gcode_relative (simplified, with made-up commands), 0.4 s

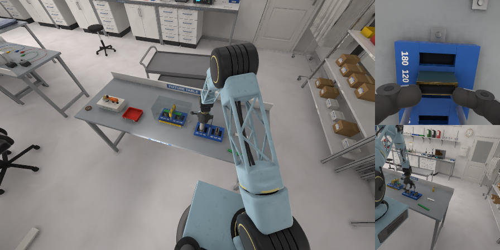R 664 311 65, 3 -1 -100, 100 2 3, 37, tips 0 -32 158, 30 95 176, 0 29 161, -30 96 176. Base. Camera 10 226 963, 56 18 -81, 31 -95 0

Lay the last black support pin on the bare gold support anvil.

G91 G1 X0.0 Y0.0 Z0.0 A0.0 B0.0 C0.0 S43.0
M100 (thumb) 0.0 -13.1 4.7
M100 (index) 0.0 4.9 -1.9
M100 (middle) 0.0 18.8 6.5
M100 (ring) 0.0 5.4 -3.2
